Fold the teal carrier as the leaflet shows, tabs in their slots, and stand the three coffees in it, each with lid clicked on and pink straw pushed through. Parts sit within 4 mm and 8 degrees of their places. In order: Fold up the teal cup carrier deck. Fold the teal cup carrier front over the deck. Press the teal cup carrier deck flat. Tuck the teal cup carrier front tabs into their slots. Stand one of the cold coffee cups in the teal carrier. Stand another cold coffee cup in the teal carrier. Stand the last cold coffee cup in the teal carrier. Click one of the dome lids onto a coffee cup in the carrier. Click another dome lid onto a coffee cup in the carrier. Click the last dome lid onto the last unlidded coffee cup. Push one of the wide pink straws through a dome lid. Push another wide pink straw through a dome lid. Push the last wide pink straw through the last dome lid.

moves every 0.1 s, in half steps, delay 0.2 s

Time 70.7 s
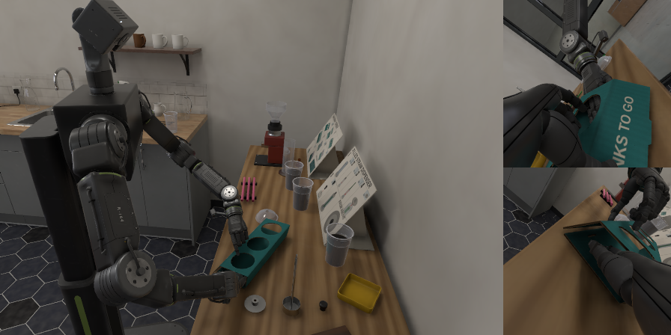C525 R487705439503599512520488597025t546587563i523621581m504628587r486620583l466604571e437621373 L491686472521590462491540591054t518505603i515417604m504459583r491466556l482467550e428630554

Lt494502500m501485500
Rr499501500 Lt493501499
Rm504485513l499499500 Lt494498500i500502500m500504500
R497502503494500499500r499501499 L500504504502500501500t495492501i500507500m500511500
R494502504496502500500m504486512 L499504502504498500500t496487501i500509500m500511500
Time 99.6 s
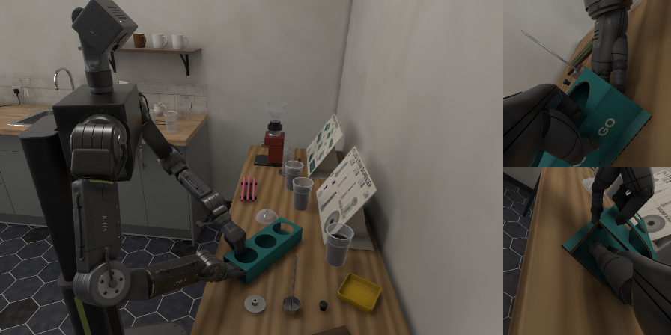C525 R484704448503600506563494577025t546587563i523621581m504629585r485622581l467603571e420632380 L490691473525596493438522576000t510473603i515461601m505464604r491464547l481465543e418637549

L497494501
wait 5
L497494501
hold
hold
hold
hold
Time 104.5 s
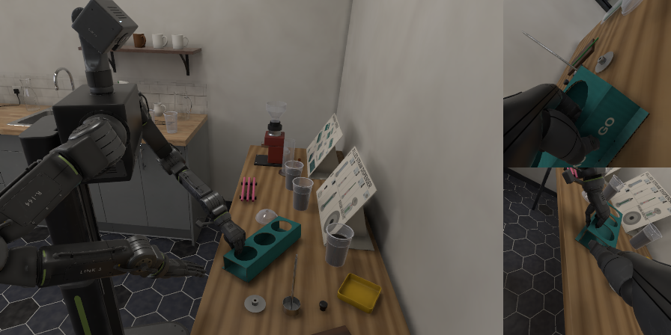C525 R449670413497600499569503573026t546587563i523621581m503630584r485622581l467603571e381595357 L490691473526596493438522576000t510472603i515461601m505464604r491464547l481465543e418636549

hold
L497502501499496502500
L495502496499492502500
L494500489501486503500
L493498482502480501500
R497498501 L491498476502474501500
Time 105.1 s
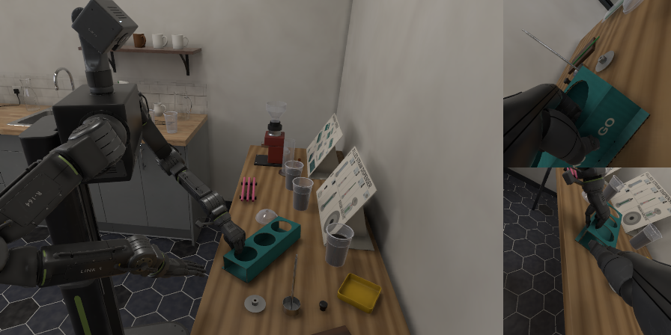C525 R449670414497600499569503573026t546587563i523621581m503630584r485622581l467603571e381595357 L490691472525597493436522574000t510472603i515461601m505464604r491464547l481465543e417637548

L490498474502470501500i501506497m496522480
L490498474501468503500
L492498474501468503500
L492498474501470503500
L494500473501470503500
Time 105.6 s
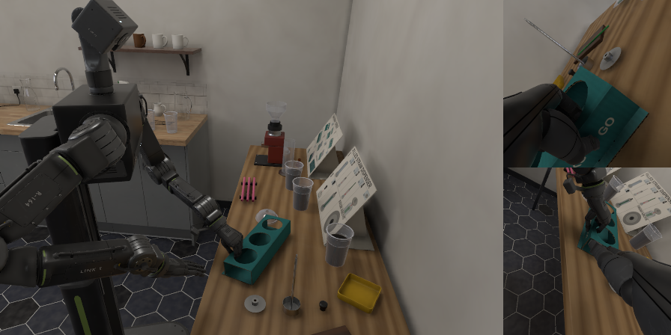C525 R449670414497600499569503573026t546587563i523621581m503630584r485622581l467603571e381595357 L488691467524597499423520561000t510472603i515461601m505465603r491464547l481465543e410642538

L495500472503470503500e481508435
L495500472503470503500e488504438
L494502473502472505500e499500447
L495502476502474505500e508496458
L497502481500478504500e513494471
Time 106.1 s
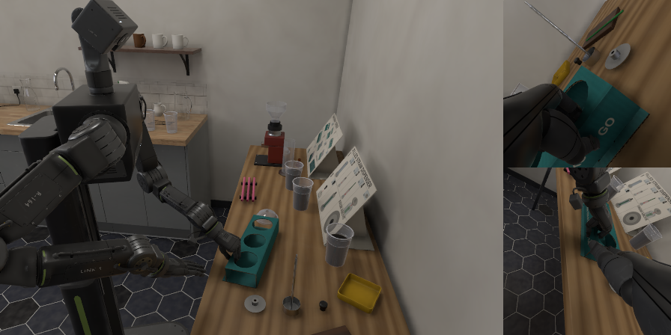C525 R449670414497600499569503573026t546587563i523621581m503630584r485622581l467603571e381595357 L487691462521598505411516543000t510472603i515461601m505464603r491464547l481465543e405644524

L498502486501484503500e514496482
hold
L499502497500496500500
hold
hold
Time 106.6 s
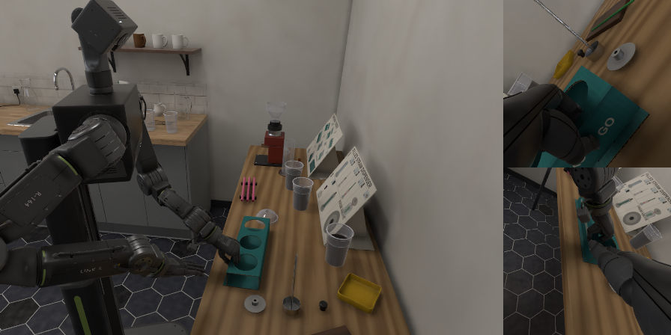C525 R449670414497600499569503573026t546587563i523621581m503630584r485622581l467603571e381596357 L487691458517598508406514532000t510472603i515461601m505464603r491464547l481465543e407644518

hold
Lt500478491i501503498m498512491
Lt501500500i500501500m500501500
Lt500501500i500499500m500499500
Lt500501499i499498500m500499500
Lt499501499i499497500m500498499
Lt500501500i499496501m500497500
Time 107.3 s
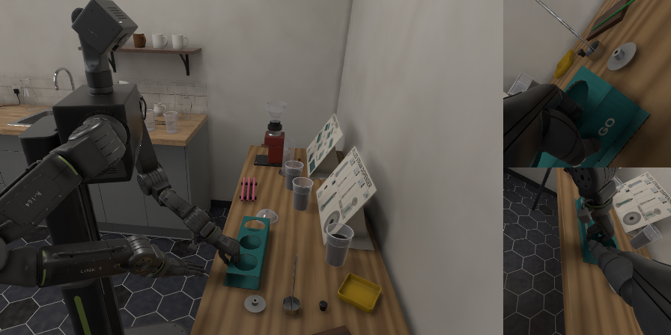C525 R449670414497600499569503573026t546587563i523621581m503630584r485622581l467603571e381595357 L487691458517598508406514531001t511475603i516460601m505463604r491464547l481465543e407644518

Lt501507501i500486503m500483501r500502502l500501503
Lt501511501i500481503m500477501r500501502l501502504
Lt501513501i502479503m500479501r500502506l501503504
Lt501507501i502485502m501485501r500501504l501501504
Li503493501
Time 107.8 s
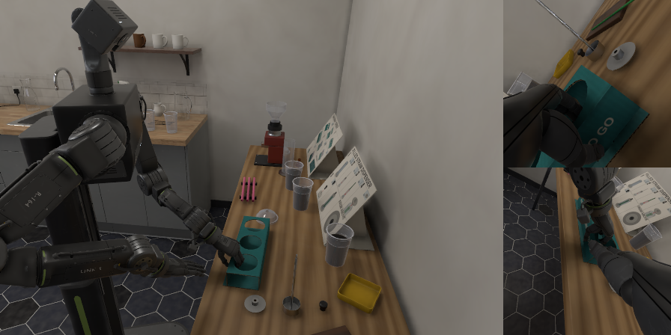C525 R449670414497600499569503573026t546587563i523621581m503630584r485622581l467603571e381596357 L487692458517598508406514531027t511483604i515444604m505444604r491465549l482466546e407644518

Li503498500r500500502l500500502
hold
Lr500500502l500500501
Lr500500502
hold
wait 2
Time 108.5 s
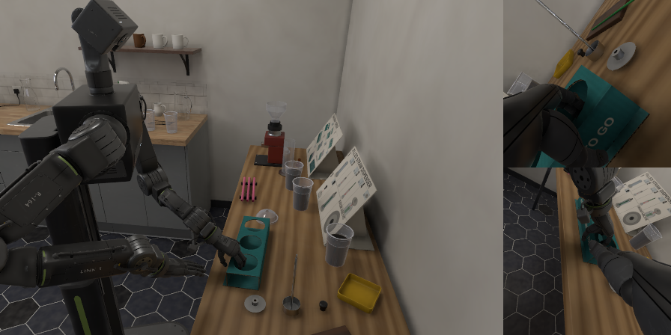C525 R449670414497600499569503573026t546587563i523621581m503630584r485622581l467603571e381596357 L487692458517598508406514531042t512488605i520434605m506434605r491466555l482467550e407644518

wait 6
L499496502
L499490502e508498506
L499480502e518496514
L499468502e521496518
L501454503e518496514
L501440503e512498507
L499428502e509498504
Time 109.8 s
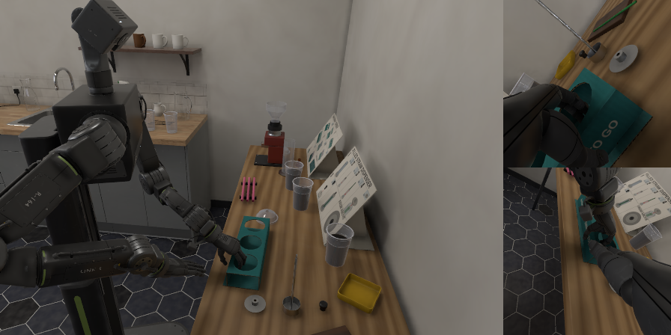C525 R449670414497600499569503573026t546587563i523621581m503630584r485622581l467603571e381595357 L487689458517598508406514531042t512488605i520434605m506434605r491466555l482467550e409643520

L497416501e510498502
L495414511496498498500
L493424530493492497500
L490446557485486495500
L487468584477480492500
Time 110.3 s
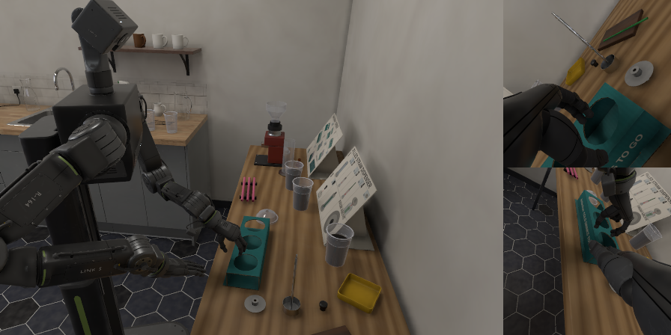C525 R449670414497600499569503573026t546587563i523621581m503630584r485622581l467603571e381596357 L487674458518598508406514531042t512488605i520434605m506434605r491466555l482467550e411643522

L483486604472474490500
L482496616468472488500
L480500620466470487500
L482502621466470487500
L482504621466470487500
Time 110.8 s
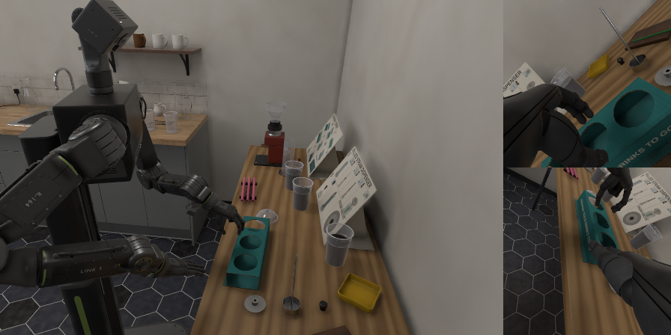C525 R449670414497600499569503573026t546587563i523621581m503630584r485622581l467603571e381596357 L485666474523597495404523514042t512488605i520434605m506434605r491466555l482467550e401645534

L482504621466470487500
L481502618466470487500
L481502618466470487500
L482504616468470488500
L482504615468470488500
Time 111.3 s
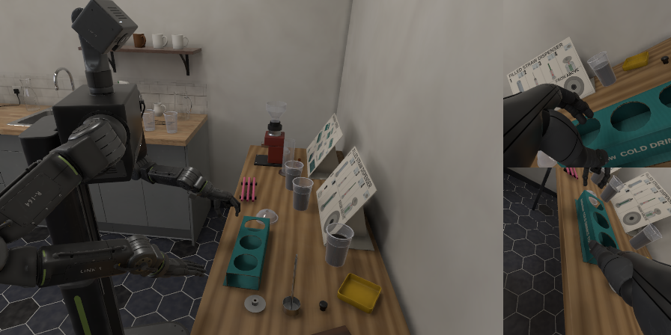C525 R449670414497600499569503573026t546587563i523621581m503630584r485622581l467603571e381595357 L482667499534591476406532487042t512488605i520434605m506434605r491466555l482467550e383642548

L485504598474474491500
L488502576479480493500
L492502549486488496500
hold
hold
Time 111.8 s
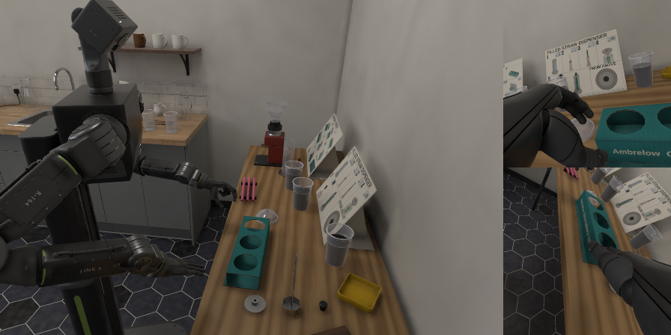C525 R449670414497600499569503573026t546587563i523621581m503630584r485622581l467603571e381595357 L479667520546582465413533462042t512488605i520434605m506434605r491466555l482467550e369637555

hold
hold
hold
hold
L500500500
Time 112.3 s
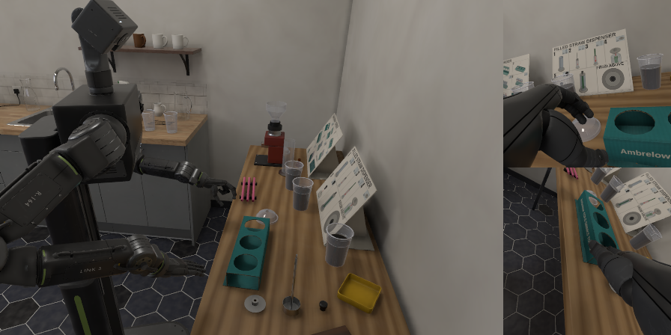C525 R449670414497600499569503573026t546587563i523621581m503630584r485622581l467603571e381595357 L478667523547580464415532459042t512488605i520434605m506434605r491466555l482467550e367636555

L503500499
hold
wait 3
B503501497
B513505488
B526510475
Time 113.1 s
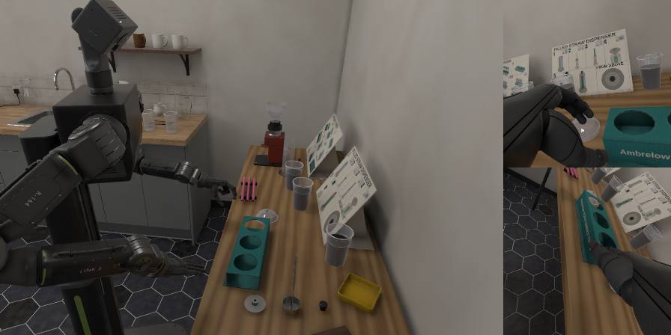C525 R449670414497600499569503573026t546587563i523621581m503630584r485622581l467603571e381595357 L479667523547580464415532459042t512488605i520434605m506434605r491466555l482467550e367636555

L507504505 B540515462
B550519453
B557521447
B560521444
B558520445
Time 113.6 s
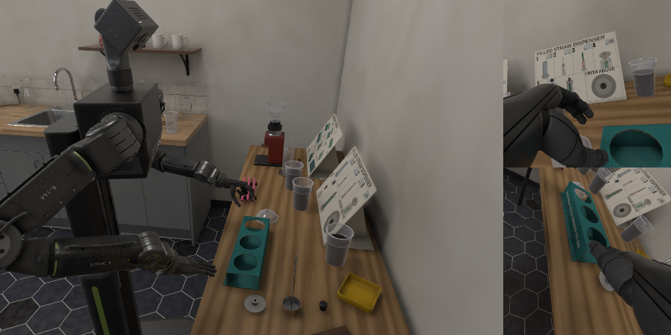C525 R458670416497600499577503564026t546587563i523621581m503630584r485622581l467603571e383596366 L500667521543580459410532469042t512488605i520434605m506434605r491466555l482467550e390636564

B552519450
B543516459
B531512471
B517506484
hold
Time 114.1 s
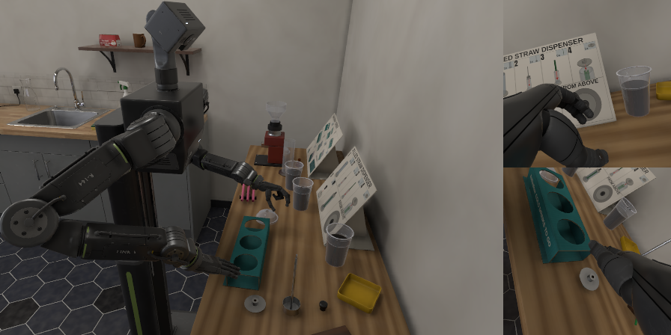C525 R473670418496600499587504550026t546587563i523621581m503630584r485622581l467603571e390595381 L532667514535580452406532485042t512488605i520434605m506434605r491466555l482467550e431636576

hold
hold
hold
hold
hold
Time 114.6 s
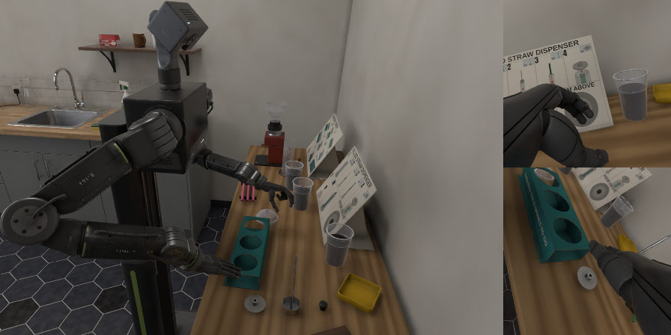C525 R472670417497600500587503548026t546587563i523621581m503630584r485622581l467603571e391595384 L534667512535580451406532487042t512488605i520434605m506434605r491466555l482467550e438636577

hold
hold
hold
Lt500502500i500497500m500499500
Lt500513500i500484498m500491500r500499504l501500502
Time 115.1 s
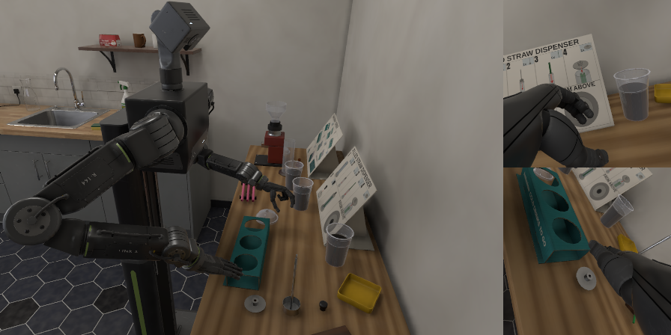C525 R473670417497600500587503549026t546587563i523621581m503630584r485622581l467603571e391595384 L535667512534580451406532487042t512488605i520434605m506434605r491466555l482467550e438636577

Lt498528495i499471493m499479497r499490527l501501514
Lt500535488i498464486m498465490r497459541l497481535
Lt499529485i498473487m498467487r498432529l493444530
Lt500517488i499484491r499434505l489431506
Lt501507494i500494496m499489494l492448486
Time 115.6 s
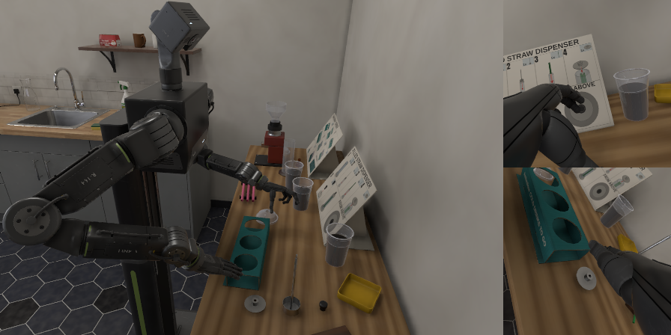C525 R473670417497600500587503549026t546587563i523621581m503630584r485622581l467603571e391595384 L535667512534580451406532487081t512520599i518400596m504406600r490444593l481461577e438636577

Lt502503497r501485492l499477483
Lt501501499i500501501m500500501r500497499l503495495
L493500510497498501500t500494505i500507506m500506504r500504504l504501502
L485500524494494499500t500490508i500510508m500506504r500509507l503506507
L467500549485488500500i500506504m500506504r500506504l501502503
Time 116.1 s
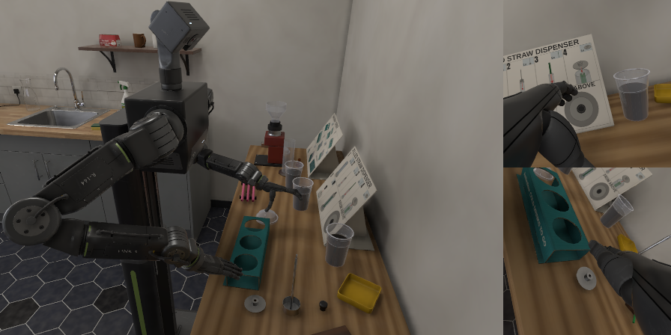C525 R473670417497600500587503549026t546587563i523621581m503630584r485622581l467603571e391595384 L535667512534580451406532487081t513531589i518391591m503390592r490391589l474397572e438636577

L449502576477482498500t500498502i500505503m500505504r500505504l501504504
L439502600470476500500t500502499m500505504
L438502615466472498500t500501499m500503502
L455504627463468499500t500498501r500501500
L476504634463468499500t500498501i500501501m500501501
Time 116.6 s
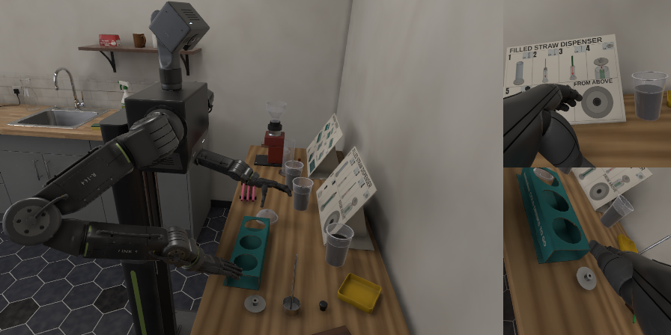C525 R473670417497600500587503549026t546587563i523621581m503630584r485622581l467603571e391595384 L526667525540573445408529472081t513524596i518401598m503400599r490399596l477403579e425631579

L503506637463468499500t500492503i500505502m500503501
L524504635463468499500t500498501i500501500m500501500
L546504629461468498500t500500501i500498499m500499499
L566504619461468498500i500497499
L582504606464468497500m500499500
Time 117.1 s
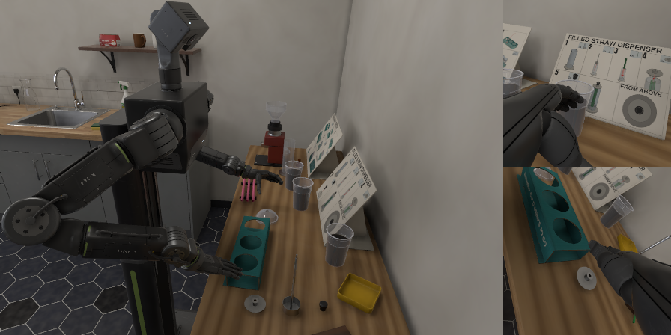C525 R473670417497600500587503549026t546587563i523621581m503630584r485622581l467603571e391595384 L524667553553557437418518446081t513518598i518403599m503402600r490400596l477403579e413623581

L592502593466468498500t500501499
L584502576472472499500
L568500558478480501500
L543500536485486500500
hold
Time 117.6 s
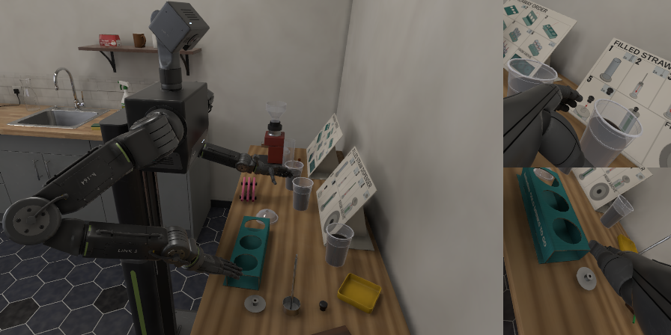C525 R473670418497600500587503549026t546587563i523621581m503630584r485622581l467603571e391595384 L541667573567540438431503428081t513521598i518401598m503400599r490400596l477403579e424627585

L508500506
hold
hold
L500500500
L501500498
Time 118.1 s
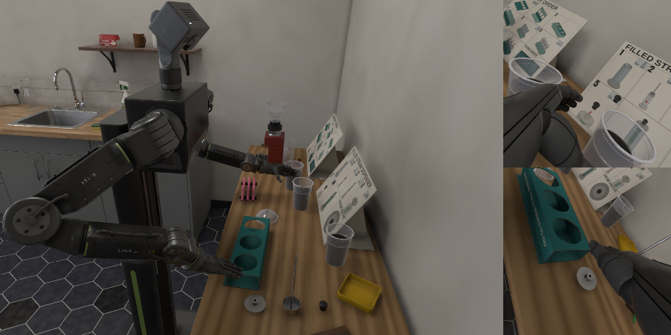C525 R473670418497600500587503549026t546587563i523621581m503630584r485622581l467603571e391595384 L545667576570537439434500425081t513521598i518401598m503400599r490400596l477403579e429629585

L508506492
L517512486
L534522473
L547530464
L553534458
L552534457502500501500
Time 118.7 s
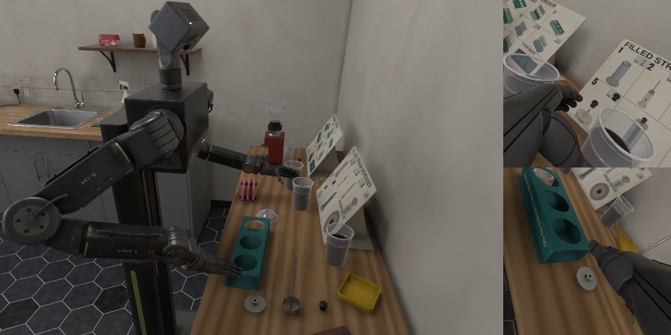C525 R473670418497600500587503549026t546587563i523621581m503630584r485622581l467603571e391595384 L548669574570537439434500425081t513521598i518401598m503400599r490400596l477403579e431631583

L545530463
L535524470
L524516480
L515512487
hold
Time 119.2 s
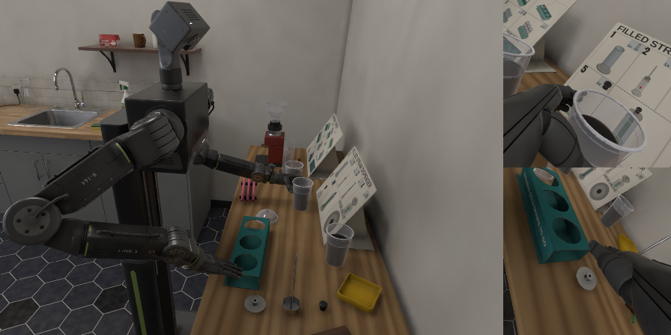C525 R473670418497600500587503549026t546587563i523621581m503630584r485622581l467603571e391595384 L558676566570537439434500425081t513521598i518401598m503400599r490400596l477403579e442637576

L503502497
hold
hold
hold
Lt500497502i500504502m500503502r500503502l500503503
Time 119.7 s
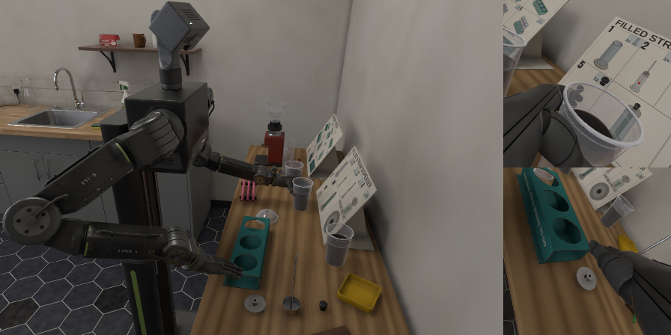C525 R473670418497600500587503549026t546587563i523621581m503630584r485622581l467603571e391595384 L560677564570538439434500425081t513521598i518401598m503400599r490400596l477403579e444639574

Lt500495502i500505503m500505503r500504503l500505504
Lt500496502i500505503m500505503r500504503
Lt500497502i500500501m500505503r500505503l500504503
Li500498499m500505503r500505503l500506504
Lm500505502r500506503l500506504
Lt500497501m500505501r500505502
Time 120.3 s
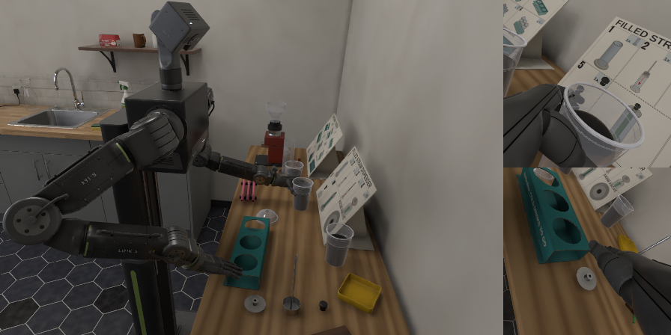C525 R473670418497600500587503549026t546587563i523621581m503630584r485622581l467603571e391595384 L560677564570538439434500425081t513516600i518404601m503407603r490406600l477409584e444639574

Lt500495503m500505501r500506501l500503501
Lm500505500r500505500l500503502
Lt500496502m500505500r500504500l499500500
Lt500496502m499500500r500504500l500498499
Li500503501m500501500r499500500l500499500
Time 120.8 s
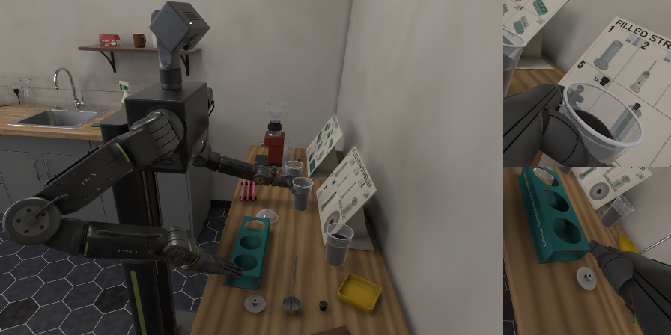C525 R473670418497600500587503549026t546587563i523621581m503630584r485622581l467603571e391595384 L560677564570538439434500425081t513511603i518403600m503414605r490414602l477416588e444639574

Lt500487503i500508503m500504501r500501500
Lt500480503i500511504m500508501
Lt500479503i500509503m500509501r500504501
Lt500479503i500510504m500513500r500506501l500501500
Lr500506501l500502501
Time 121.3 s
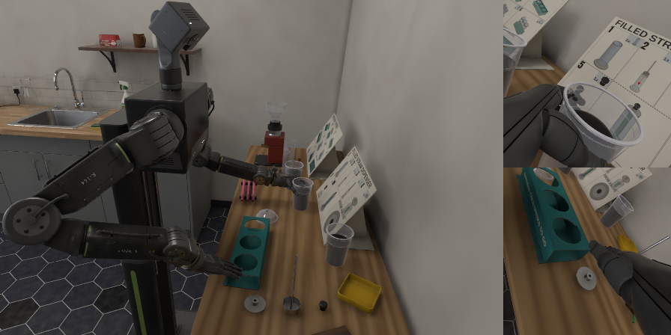C525 R473670418497600500587503549026t546587563i523621581m503630584r485622581l467603571e391595384 L560677564570538439434500425080t513504605i518409602m503415605r490415602l477416588e444639574

hold
hold
L500490500
L499480497
L495458491499504502500
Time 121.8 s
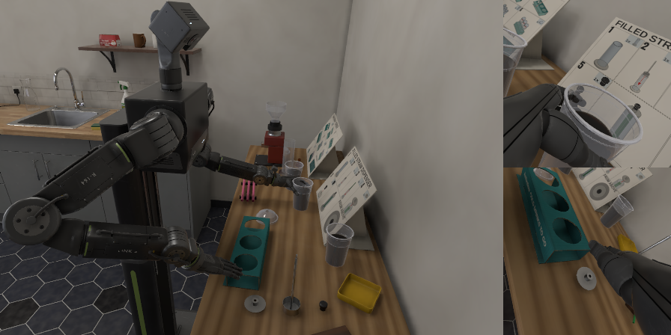C525 R473670418497600500587503549026t546587563i523621581m503630584r485622581l467603571e391595384 L560677564570538439434501425079t512505605i518410603m503417606r489417603l477419589e444639574

L487440481500508500500
L469426460500514500500t502480502i500507502m501510500e466476537
L454420440498518499500e459472539
L444418423498524499500e457468542
L440420412498528499500e462466542
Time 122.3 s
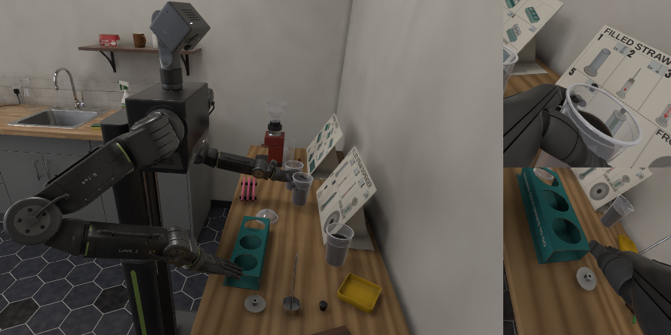C525 R473670418496600500587503549026t546587563i523621581m503630584r485622581l467603571e391595384 L557667560567538436431500428077t512503605i517410603m502417606r489417603l477419589e440637577

L436426406500530500500e467466540
L433434403500530500500i499506502m501511500r501505501e472468534
L431450400500530500500e474474524
L428464396499530497500e476480514
L425480393499530497500
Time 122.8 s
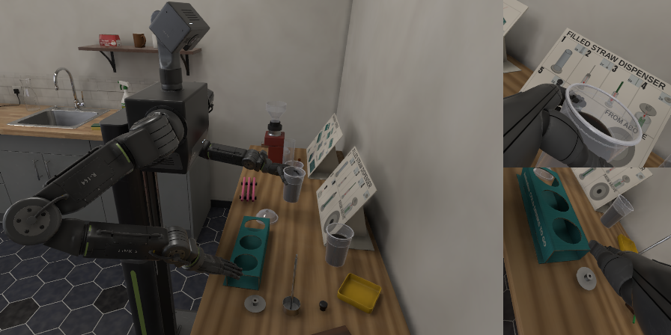C525 R473670418496600500587503549026t546587563i523621581m503630584r485622581l467603571e391595384 L544652541553538425419499442076t512502605i517410603m502417606r489417603l477419589e432630585

L424490390498530499500
L422498389498530499500
L423502387498530499500
L424508390500530500500
L424514390500532500500
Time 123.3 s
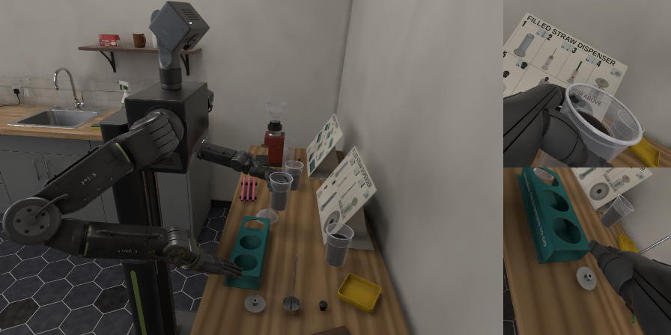C525 R473670418496600500587503549026t546587563i523621581m503630584r485622581l467603571e391595384 L528649518537538415408500460076t512502605i517410603m502417606r489417603l477419589e427628584

L426524391500532500500
L427532393500530500500t500483502i500505502
L430538397500530500500
L433536403500528500500
L447532422500524500500
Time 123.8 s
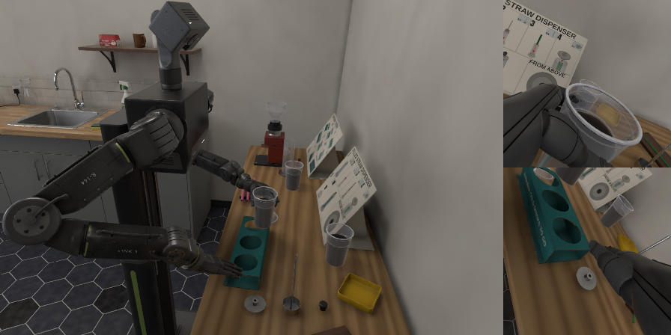C525 R473670417497600500587503549026t546587563i523621581m503630584r485622581l467603571e391595384 L512653495519538409402500480077t512503605i517409603m502417606r489417603l477419589e425631580

L461522446500516500500
L478512471500510500500
hold
hold
hold
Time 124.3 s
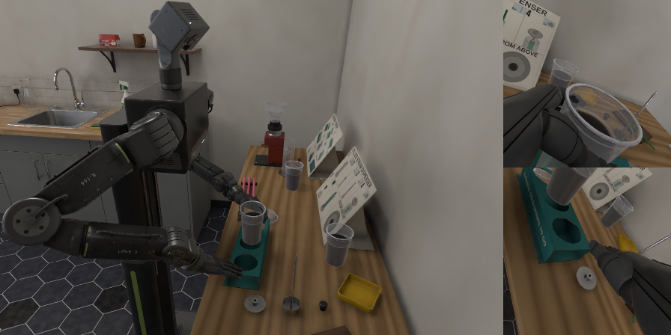C525 R473670417497600500587503549026t546587563i523621581m503630584r485622581l467603571e391595384 L502659481507538408400500493078t512504605i517409603m502417606r489417603l477419589e426634575

hold
L499502502498500499500i500505501
L497504501496500498500
L497512503494500499500
L495520502492500499500
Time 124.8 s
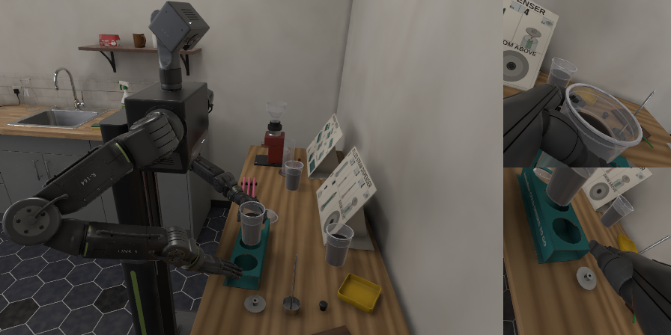C525 R473670417497600500587503549026t546587563i523621581m503630584r485622581l467603571e391595384 L502659481506537407400500494077t512503605i517410603m502417606r489417603l477419589e427634575

L497532503
L497544503495500498500
L499554502
L499560502
L499558502
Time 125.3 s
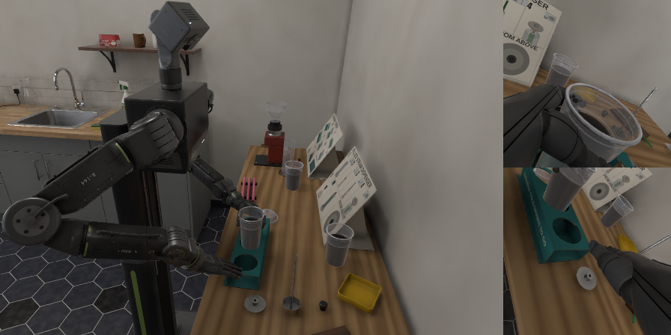C525 R473670417497600500587503549026t546587563i523621581m503630584r485622581l467603571e391595384 L501665481506533406400501494077t512503605i517410603m502417606r489417603l477419589e427634574

L499550502
L499534502
L499520502
hold
L499504502502500501500
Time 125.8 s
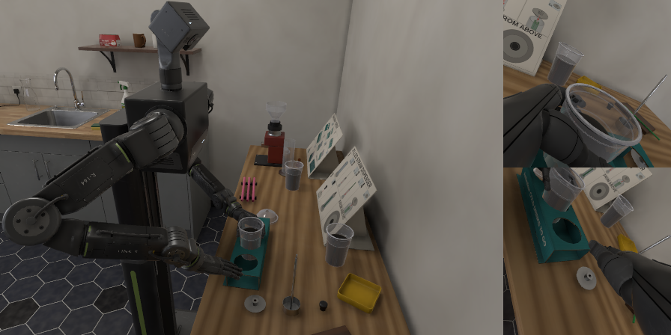C525 R473670417497600500587503549026t546587563i523621581m503630584r485622581l467603571e391595384 L501676481507532406400501494077t512503605i517410603m502417606r489417603l477419589e428636571

hold
Lt499483502m501512500r500506501
hold
hold
Rt504499500i499499501
